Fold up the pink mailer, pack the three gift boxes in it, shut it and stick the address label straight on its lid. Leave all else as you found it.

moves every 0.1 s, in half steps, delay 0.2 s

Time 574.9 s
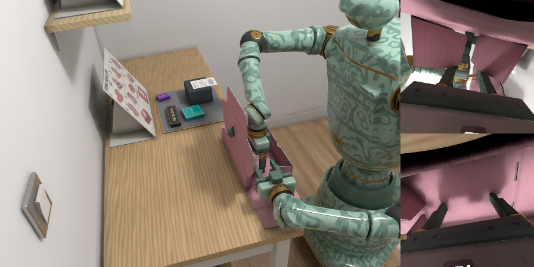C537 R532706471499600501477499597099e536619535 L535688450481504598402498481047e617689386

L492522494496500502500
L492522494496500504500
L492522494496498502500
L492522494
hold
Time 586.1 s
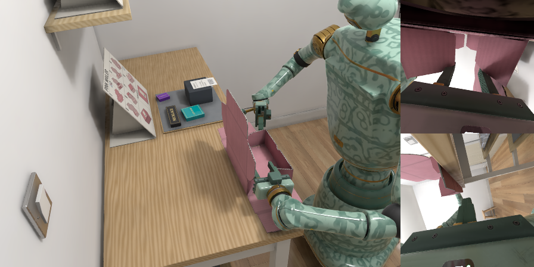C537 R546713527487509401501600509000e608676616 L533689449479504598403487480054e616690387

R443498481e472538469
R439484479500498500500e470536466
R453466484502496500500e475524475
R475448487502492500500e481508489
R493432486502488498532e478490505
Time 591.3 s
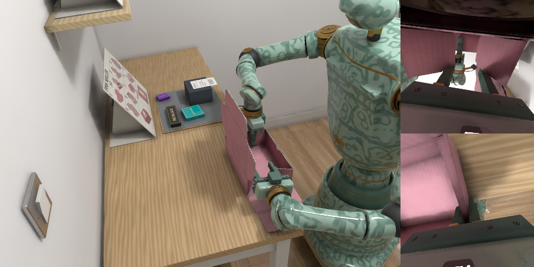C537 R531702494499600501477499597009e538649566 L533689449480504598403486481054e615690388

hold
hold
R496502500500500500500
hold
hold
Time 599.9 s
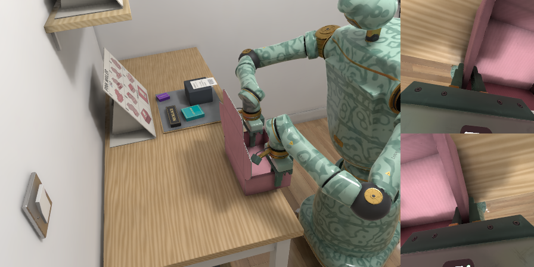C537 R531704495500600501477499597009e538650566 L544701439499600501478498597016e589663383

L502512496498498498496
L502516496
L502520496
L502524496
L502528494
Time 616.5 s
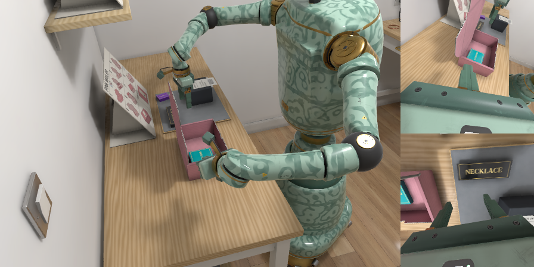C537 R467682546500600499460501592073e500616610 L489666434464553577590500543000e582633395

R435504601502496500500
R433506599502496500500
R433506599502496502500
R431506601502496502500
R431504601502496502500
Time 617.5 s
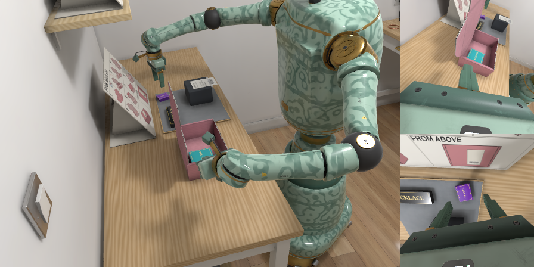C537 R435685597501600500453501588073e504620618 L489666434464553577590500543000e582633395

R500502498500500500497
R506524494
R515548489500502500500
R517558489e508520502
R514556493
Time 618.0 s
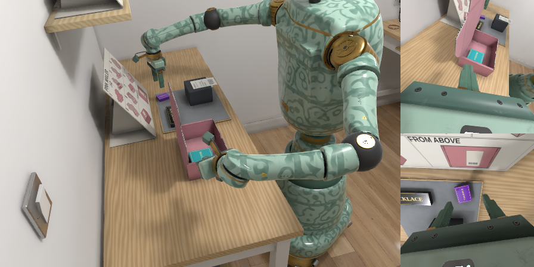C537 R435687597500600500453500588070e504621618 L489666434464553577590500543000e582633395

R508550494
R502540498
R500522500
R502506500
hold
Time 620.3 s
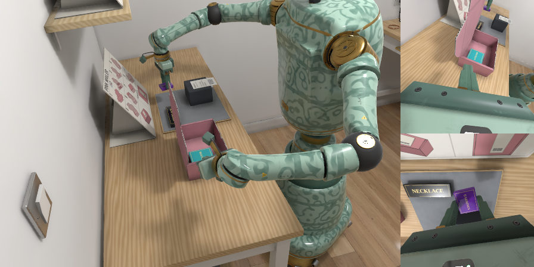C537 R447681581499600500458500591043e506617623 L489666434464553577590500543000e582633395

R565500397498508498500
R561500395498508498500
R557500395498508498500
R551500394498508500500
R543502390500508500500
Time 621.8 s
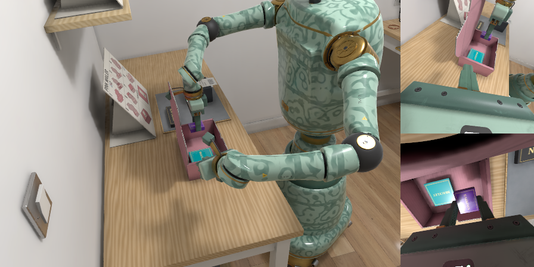C537 R480683501500600501477499597043e497615571 L489666433464553577590500543000e582633395

R500500500
R500506500
R500538500
R500570500
R500580500
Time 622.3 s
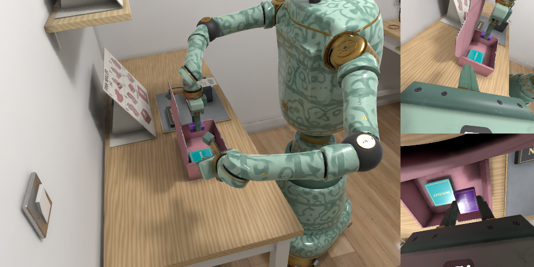C537 R480683501500600500477500597043e497616571 L489666434464553577590500543000e582633395

R500574500
R500556500
R500536500
R502518502
R502504502500500500512
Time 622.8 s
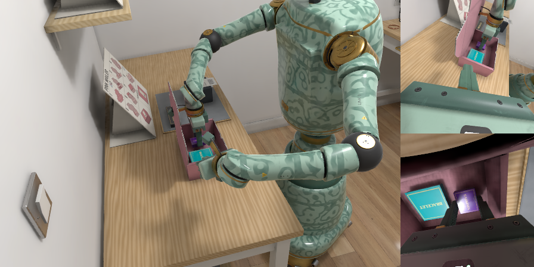C537 R480702501500600500477500597043e500628569 L489666434464553577590500543000e582633395

hold
hold
hold
hold
hold
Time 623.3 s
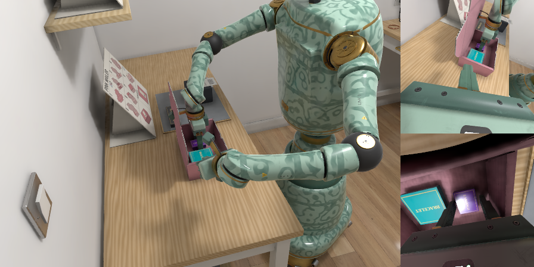C537 R480704501500600500477500597055e500629568 L489666434464553577590500543000e582633395

R500458500
R500418502
R499408512500492500500
R497420528500482500504
R491440552500464500500
R486462577502444500504
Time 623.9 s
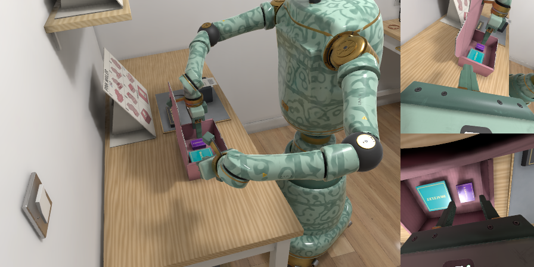C537 R480689503500600500473500596055e498621571 L489666434464553577590500543000e582633395

R481480599502428500500
R480492615500420500505
R478496619500416502500
R470498617502414502500
R453504602504414502500
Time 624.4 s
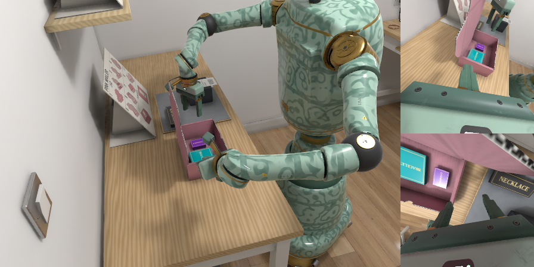C537 R475682527500600499423501564069e497618594 L489666434464553577590500543000e582633395

R434508583504416502500
R413512564502420502500
R404516547502428502503
R437510527502456502500
hold
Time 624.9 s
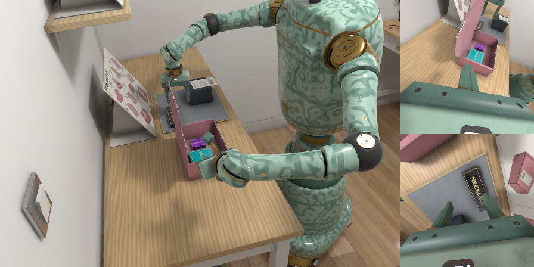C537 R458683550500600499400500491069e501624609 L489666434464553577590500543000e582633395

R498498500500498502500
hold
R500500500
hold
hold
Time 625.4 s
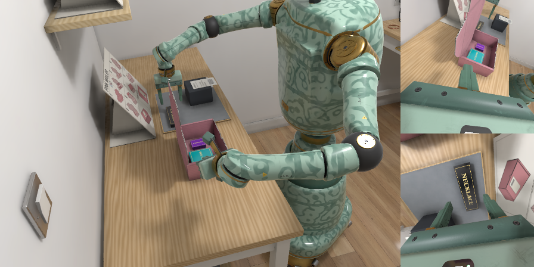C537 R453685552500600500402500478072e501625607 L489666434464553577590500543000e582633395

R500526502500502500497
R498554502
R498562502
R498556502
R500550502
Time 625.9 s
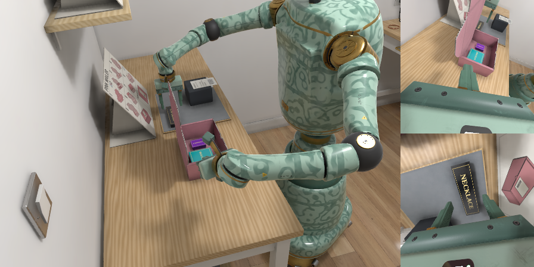C537 R452692552501600500402501479069e501629606 L489666434464553577590500543000e582633395

R502542500
R502524500
hold
hold
R500498502500500500469
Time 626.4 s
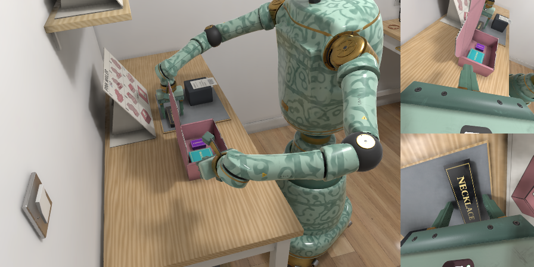C537 R452703553500600500402500479069e502635604 L489666434464553577590500543000e582633395

hold
hold
R502500500
hold
hold
R502458500
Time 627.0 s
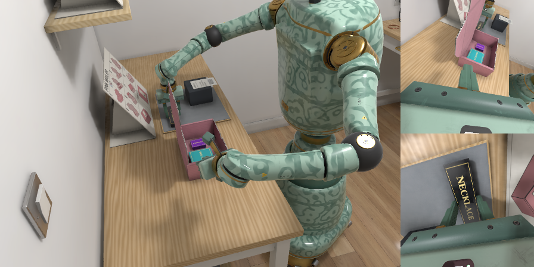C537 R452703553500600500402500479043e502635604 L489666434464553577590500543000e582633395

R504416500
R510404496
R524418491
R551444480e499464520
R576468468
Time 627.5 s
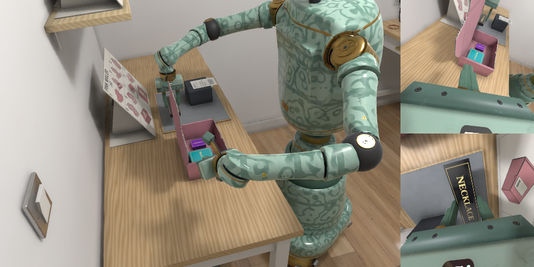C537 R454687552500600500402500479043e501628607 L489666434464553577590500543000e582633395

R585486448
R580496430
R561500407500498498500
R543500392
R534502384
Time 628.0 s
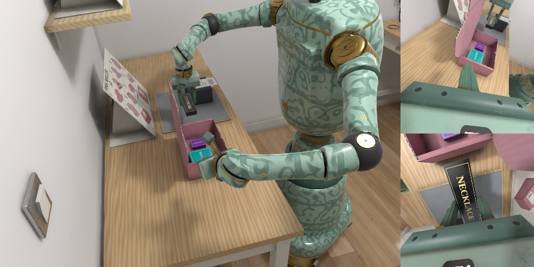C537 R472681539500600500402500479043e500623607 L489666434464553577590500543000e582633395

R530502383
R530500383
R528500381
R528500381
R527500389
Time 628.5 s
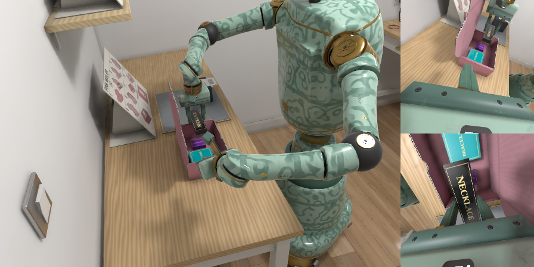C537 R481682507500600501402500478043e497623580 L489666434464553577590500543000e582633395

R517500431
hold
hold
hold
hold
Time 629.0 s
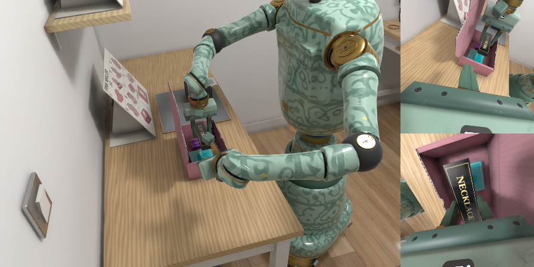C537 R485682488500600500402500478043e502623559 L489666434464553577590500543000e582633395

hold
R500530500
R500562500
R502568500
R500556500498498500500
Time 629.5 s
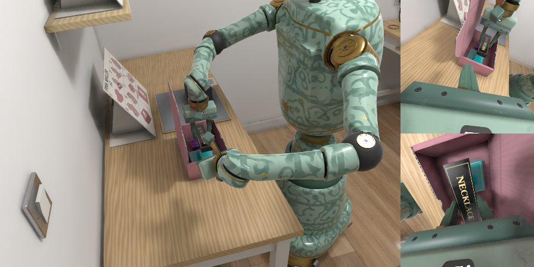C537 R485687488500600500402500478043e502625559 L489666434464553577590500543000e582633395

R500542502
R500528502
R502512500
R502502500500500500512
hold
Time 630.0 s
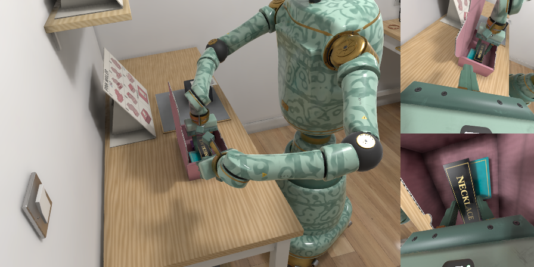C537 R485700488500600500403500477043e505633558 L489666434464553577590500543000e582633395

hold
hold
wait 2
R500458500
R500416504498500500497
R497408516492500498500
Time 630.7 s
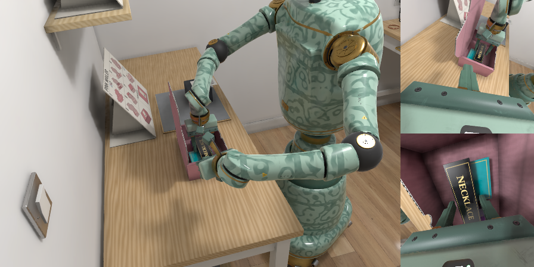C537 R485699488500600500403500477055e505633557 L489666434464553577590500543000e582633395

R494418532484500495497
R489430554472500493500
R486438573460500490495
R484444585454500490500
R482446585455500488497
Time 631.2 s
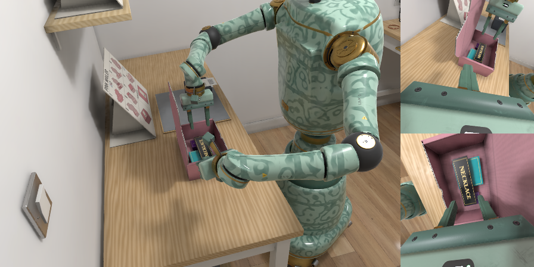C537 R483677497503599483403500477044e498625573 L489667434464553577590500543000e582633395

R476442575453500488500
R467436560449500487500
R454428546447500487500
R442420531445500487500
R435416517441500487500
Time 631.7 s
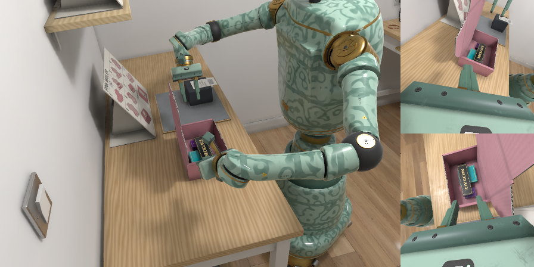C537 R476661516513580441402500478041e503631608 L489666434464553577590500543000e582633395

R432418501441500487500 L496498500502500500500
R441442471449500487500 L470496499510496504500
R461472442462500490500 L440494495517490511500
R486498425478500495500 L430494497519488511500e452542532
R508516424 L436494501519488511500e454548538
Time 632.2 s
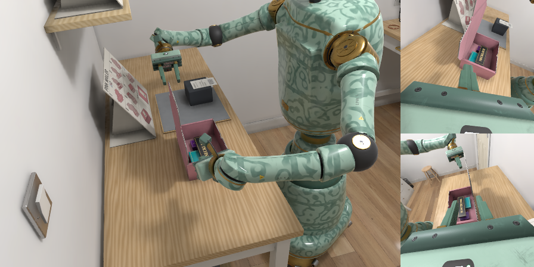C537 R461643514521540411403500477041e505637609 L485666434461548578589500545000e580634396

R518524425 L451498514514492509500e464542536
R517524431 L465502526510494504500e474532531
R510516456 L476504535e487524521
R505504486500502500460 L486506539e493516512
L495502528
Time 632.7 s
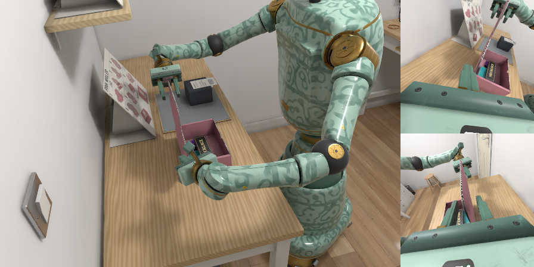C537 R462647495522534409403500477041e503642594 L471666437452534581586499551000e569644405

hold
hold
R500500498
hold
hold
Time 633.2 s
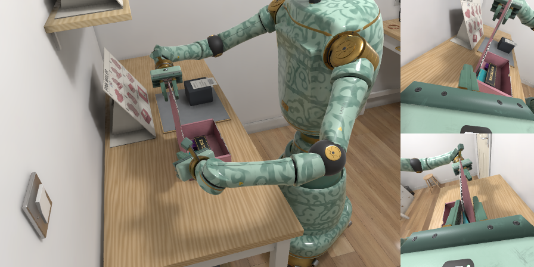C537 R463647494521535409403500478011e504642593 L469666442452534581586500551000e568646406

hold
L504498502
L524498509500508502500
L545500516500520502523
L547500524500528500500
L534500534500534500540
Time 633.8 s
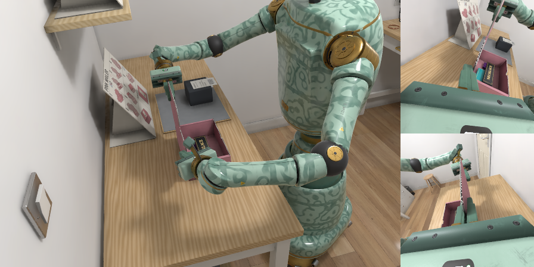C537 R462648494521535409403500477002e503642593 L473666443455534583588500548000e569647406

L510500545500530500529
L490500550500522500524
L479498551500514500500
L475498551500508500497
L474498549
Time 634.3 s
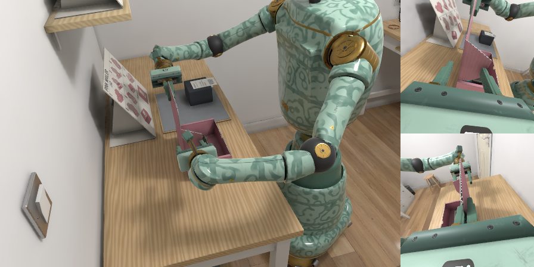C537 R462648494521535409403500477002e503642592 L476666453477534591597500525064e563646409

L476496547500500500475
L482494549
L488492547
L495494530
L498498510500498500464
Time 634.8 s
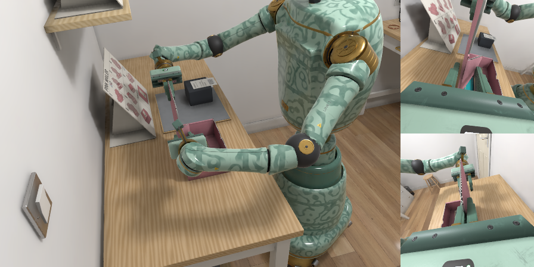C537 R462648494521535409403500478002e503642593 L471666466479534592598500522036e555647416

L500500500
hold
hold
hold
hold
R500498500498504502522
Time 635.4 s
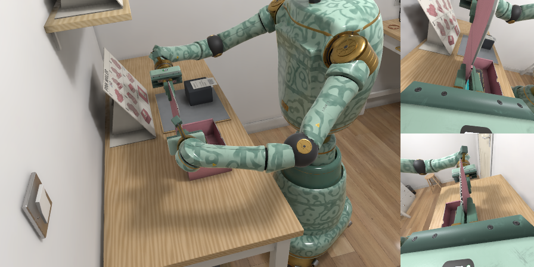C537 R463648494523535409403500476002e503642592 L470665469480534592598500522009e554648417

hold
R500500500500504500500
hold
R495492522
R485480561
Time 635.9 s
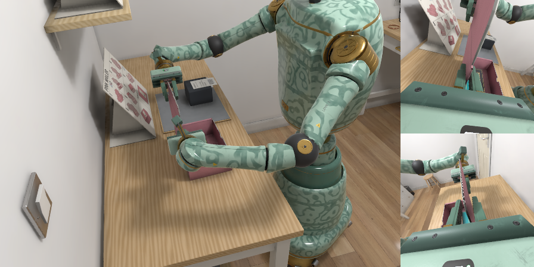C537 R463648494521534408403500477024e504643593 L470665469479534592597500522009e554648417

R476474589500500500495
R471478593
R464498580500498500476
R457526562
R464554538
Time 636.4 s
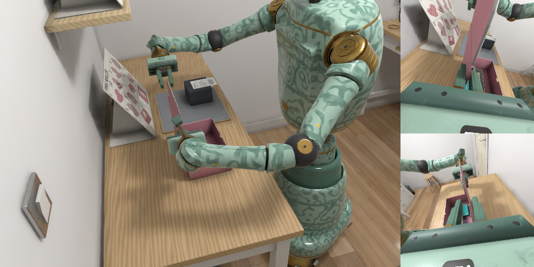C537 R457643513520534408402500478024e504640602 L470665469479534592597500523009e554648417

R483574515
R500582504
R508576500e512526497
R518558501
R536534506
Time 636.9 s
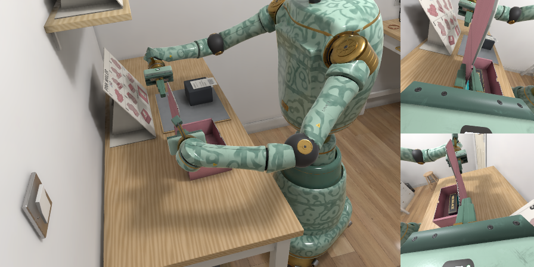C537 R451660520522534408403500477000e505643600 L470665469479534592597500523009e554648417

R546512498500502500523
R547504488
R538502470500498500540
R520502455502498500532
R509498444500498500526
